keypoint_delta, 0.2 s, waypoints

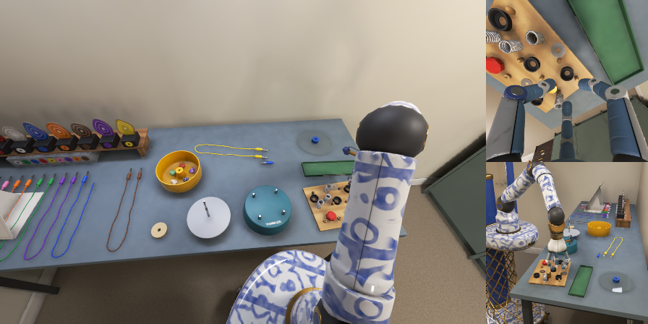R 440 664 429, -1 100 1, 89 1 45, 42, tips 0 -29 147, 25 15 147, -25 15 147. Base. Head 19 52. Camera 753, 0 79 61, 100 0 0

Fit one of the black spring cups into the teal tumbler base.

R499515501497500497503501504t500500500i500500500m501499500 B500500500
